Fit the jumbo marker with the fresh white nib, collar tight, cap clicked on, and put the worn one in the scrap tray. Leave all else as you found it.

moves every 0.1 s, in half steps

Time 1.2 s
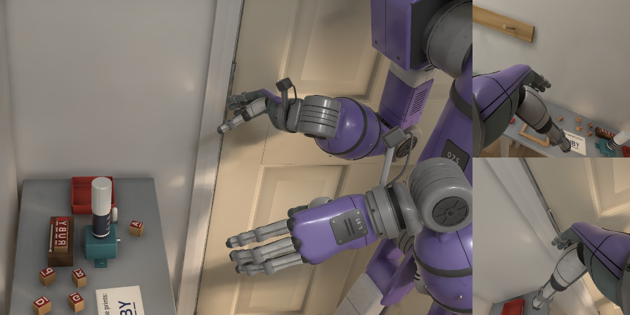C534 R521659521416553511515503599096t515488623i521606624m504606625r487607622e610664532 L532629403443565550569505572096t515512623i521394624m504394625r487393622e624659395

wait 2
Ri501500500r500489501
Ri502500500m501500500r500458494
Ri502500500m502500500r502437467
Rm502500500r503449447
Rr502477457
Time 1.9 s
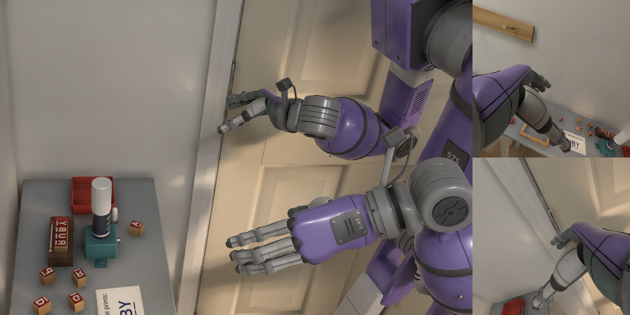C534 R521659521416553511515503599096t515488623i523605624m506606625r489543591e610664532 L532629403443565550569505572096t515512623i521394624m504394625r487393622e624659395

Rr501496479
Rr500499493
Rr500500495
B503502500
B511508500
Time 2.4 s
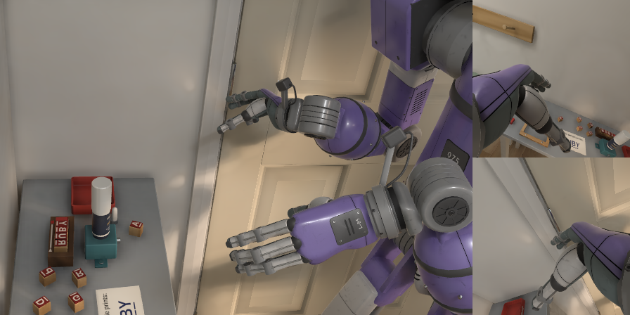C534 R521659521416553511515503599096t515488623i523606624m506606625r490540567e610664532 L532629403443565550569505572096t515512623i521394624m504394625r487393622e624659395

B521516500
B531524500
B539530500
B543532499
B543532499
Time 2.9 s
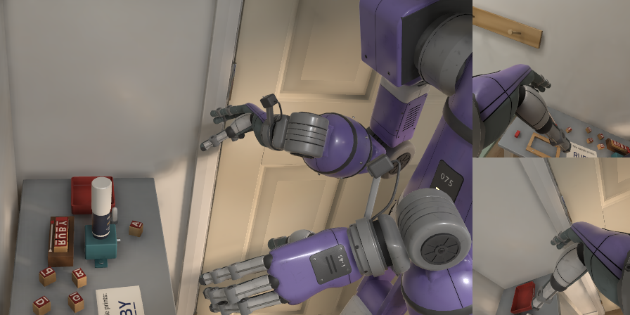C534 R512659502416553511515503599096t515488623i523606624m506606625r490540566e602664513 L523629384443565550569505572096t515512623i521394624m504394625r487393622e615659376

B540530500
B533525500
B524519500
B514511500
hold
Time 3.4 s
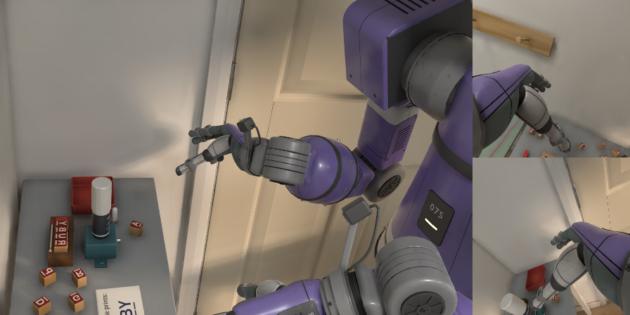C534 R504659483416553512516503599096t515488623i523606624m506606625r490540566e593664495 L515629366443565550569504572096t515512623i521394624m504394625r487393622e607659358

hold
hold
hold
hold
hold
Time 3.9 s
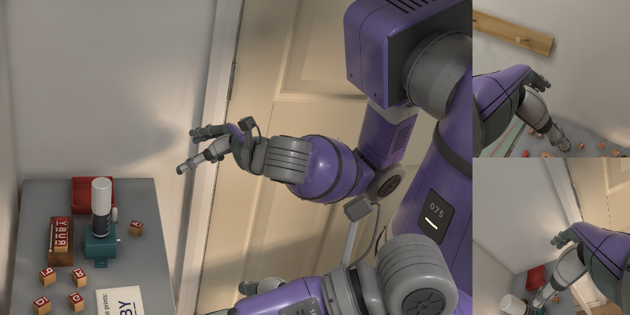C534 R504659484416553511515503599096t515488623i523606624m506606625r490540566e593664495 L515629367443565550569505572096t515512623i521394624m504394625r487393622e607659358

hold
hold
hold
R496496500503498501500
R487490501507494505500
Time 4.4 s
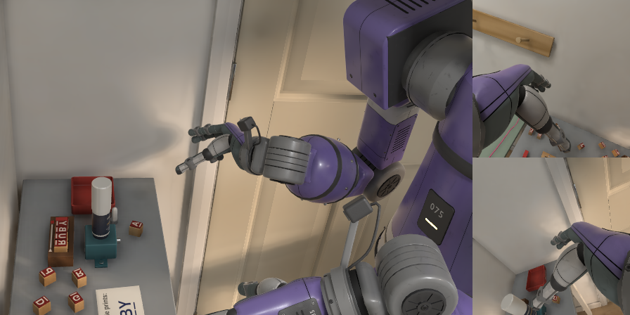C534 R503658484416553511514502599096t515488623i523606624m506606625r490540566e593664495 L515629366443565550569505572096t515512623i521394624m504394625r487393622e607659358

R477480500512490509500e493498509
R468472498516486511500e493498509
R459462496522482517500e489496516
R452456493527476519500e484494523
R448448486535472521500e483494526
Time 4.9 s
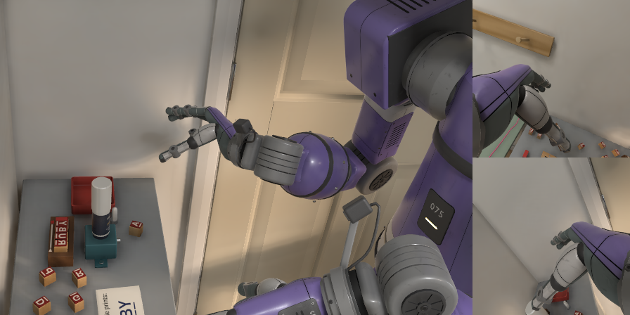C534 R493649483408539506499484599096t515488623i523606624m506606625r490540566e590663499 L515629367443565550569505572096t515512623i521394624m504394625r487393622e607659358

R446438478542468524500e478490529
R444430468547464526500e475488533
R447432457554462524500e475486536
R453434447559460526500e471484538
R457436435567458528500e469480542
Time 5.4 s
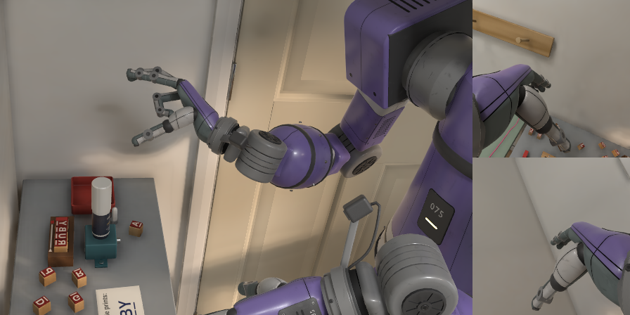C534 R479630472403520487478438575096t515488623i523606624m506606625r490540566e583661507 L515629367443565550569505572096t515512623i521394624m504394625r487393622e607659358

R464446423573456527500e467478543
R473460414580454525500e465474544
R481482409585454522500e465472544
R491498413587456521500e464468542
R496518419587458521500e463466540
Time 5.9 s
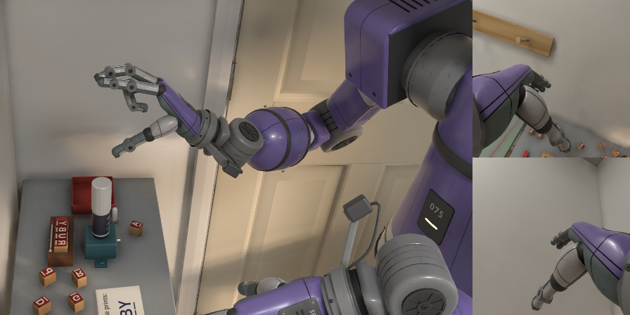C534 R474624448409519463479402503096t515488623i523606624m506606625r490540566e574654518 L515629367443565550569505572096t515512623i521394624m504394625r487393622e607659358

R499534427587456518500e461466537
R501546442580458511500e463470528
R501550458569462504500e465478520
R499554475562466496500e470480513
R494556494557472487500e472486507
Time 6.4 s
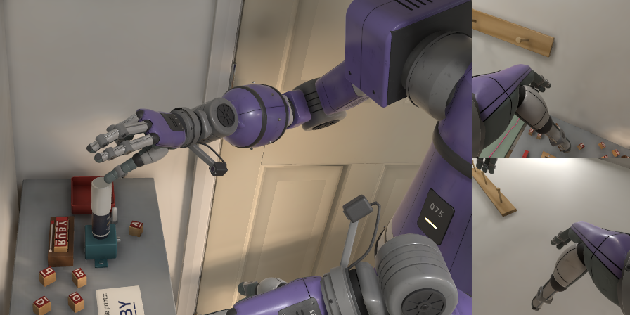C534 R474637436423542453495422438096t515488623i523606624m506606625r490540566e565647524 L515629367443565550569505572096t515512623i521394624m504394625r487393622e607659358

R487562517556484481500e474488503
R484564532552490479500e477488504
R482556548549498476500e479488503
R480554560547506473500e478490501
R479548570545512474500e479492500
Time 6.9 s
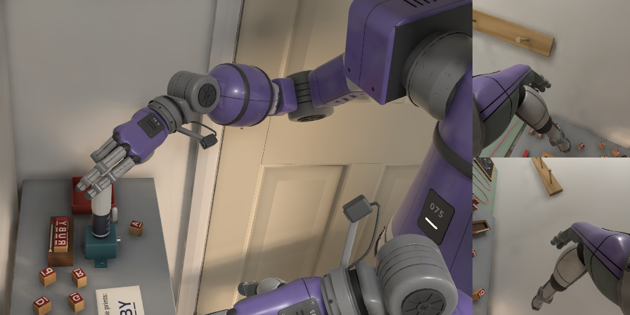C534 R470654448437574477484459410096t515488623i523606624m506606625r490540566e559645525 L515629367443565550569505572096t515512623i521394624m504394625r487393622e607659358

R481538574541516476500e482492501
R485528574535518477500e484490500
R489522572530520480500e487492501
R490518566527520482500e488492503
R494512557521518485500e489494502
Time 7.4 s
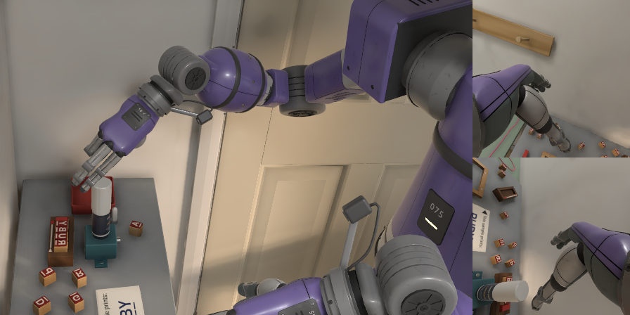C534 R467661468451587510464490407096t515488623i523606624m506606625r490540566e556642525 L515629367443565550569505572096t515512623i521394624m504394625r487393622e607659358

R495504547516516488500e491494501
R498504536513514490500e493498500
R500502523509510495500e496498500
R500502512505504497500e498500501
hold
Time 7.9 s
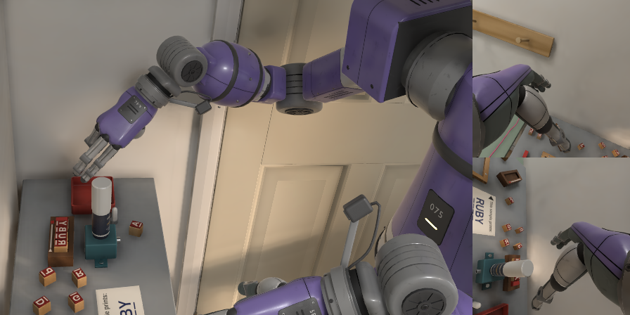C534 R466662476457588521456500410096t515488623i523606624m506606625r490540566e554642526 L515629367443565550569505572096t515512623i521394624m504394625r487393622e607659358

hold
hold
R500508500t500502501i500495501m500498500
R500514500t500505501i500492501m500495500
R502518499t500504501i500493501
R502520499t500506501i501495500m500495500
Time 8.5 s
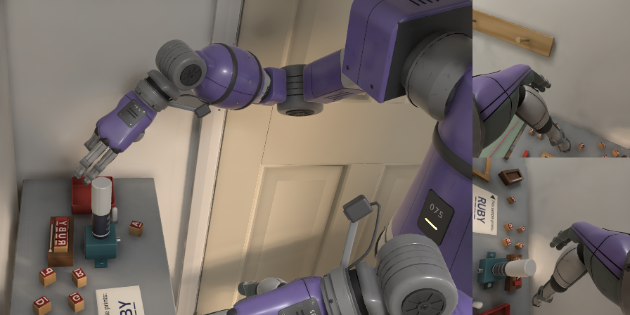C534 R466664476457588521456500410093t515492624i523598625m506602625r490540566e555642525 L515629367443565550569505572096t515512623i521394624m504394625r487393622e607659358

R501524502t500506500i501495500m500495500
R501526502m500495500
R500528500t500504500i500495500m500495500
R500530500t500505500i500495500m500495500
R500528500t500506500i500495500m500495500
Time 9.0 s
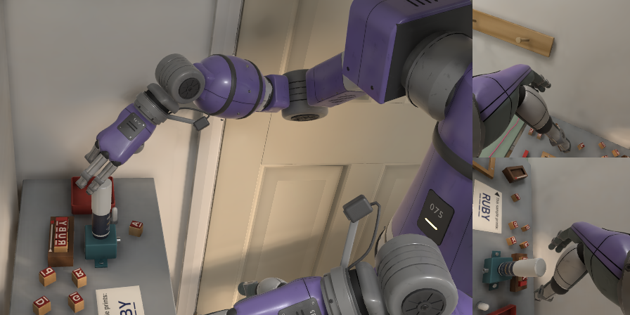C534 R467671476457588521456500410078t515499624i524591625m506595625r490540566e557644524 L515629367443565550569505572096t515512623i521394624m504394625r487393622e607659358

R500526500t500505500i500495500m500495500
R500524500t500505500i500495500m500495500
R500524500t500505500i500495500m500495500
R500522500t500505500i500495500m500495500
R500518500t500505500i500495500m500495500
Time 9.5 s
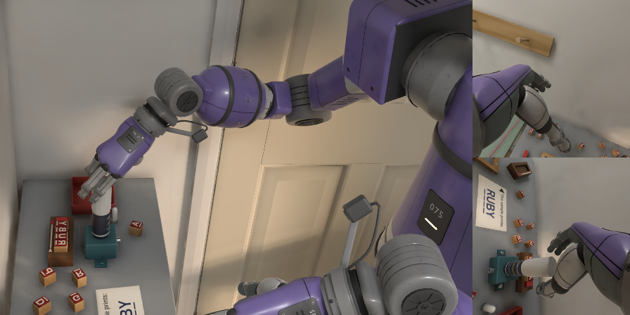C534 R467677476457588521456500410062t515508624i524583625m506587625r490540566e559646523 L515629367443565550569505572096t515512623i521394624m504394625r487393622e607659358

R500514500t500505500i500495500m500495500
R500514500t500505500i500495500m500495500
R500510500t500504500i500495500m500495500
R500506500t500504500i500495500m500495500
R500504500t500504500i500495500m500495500
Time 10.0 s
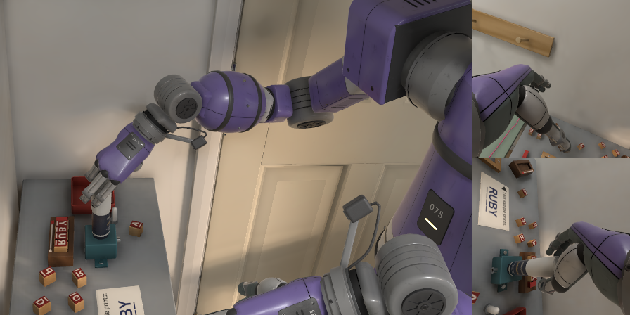C534 R467680476457588521456500410048t515514624i524575625m506579625r490540566e560647523 L515629367443565550569505572096t515512623i521394624m504394625r487393622e607659358

Rt500504500i500495500m500495500
R500502500t500504500i500495500m500495500
Rt500504500i500495500m500495500
Rt500504500i500495500m500495500
Rt500504500i500499500m500495500
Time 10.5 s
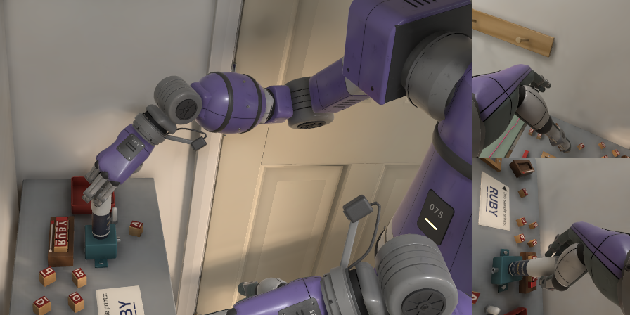C534 R467681476457588521456500410035t515520624i524569626m506571625r490540566e560647523 L515629367443565550569505572096t515512623i521394624m504394625r487393622e607659358

Rt500504500m500495500
Rt500505500m501495500
Rt500507499i499494499m500497499r500500499
Rt501521495i498487497m500490496r500500497
R501500502t503533488i497480494m499484493
R501492502t504536486i497480493m499482492r500500497
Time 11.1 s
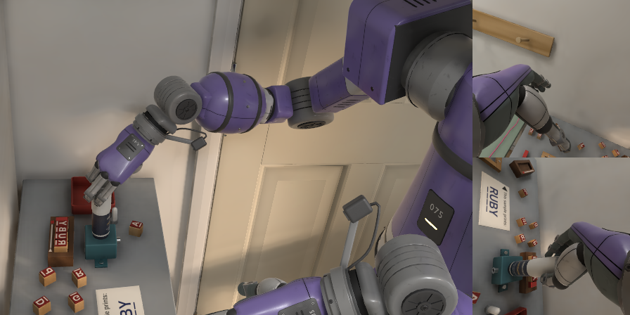C534 R467681476457588521456500410029t515524624i524568626m506568625r490540564e560647523 L515629367443565550569505572096t515512623i521394624m504394625r487393622e607659358

R500482500t504537485i497478493m499481492r500500497
R500468500m500480492
R500452500r500500497
R503440501r500501497e485486506
R500426504500502500500e482482508
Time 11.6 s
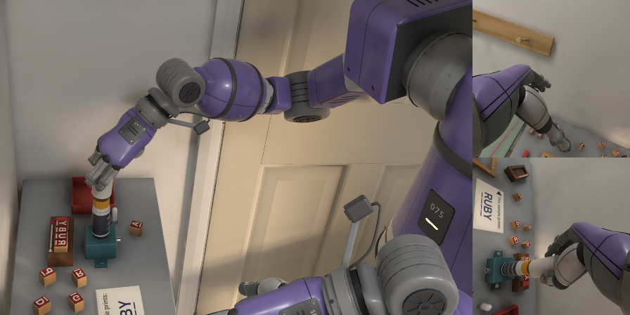C534 R467670476457588521456500410028t515524624i524567626m506568625r490541559e558645524 L515629367443565550569505572096t515512623i521394624m504394625r487393622e607659358

R506428518500506500500r500501497e490480515
R515450538500510500500e509486520
R526490561500512500500e544500520
R535528579500514500500r500501499
R535558584500516500500
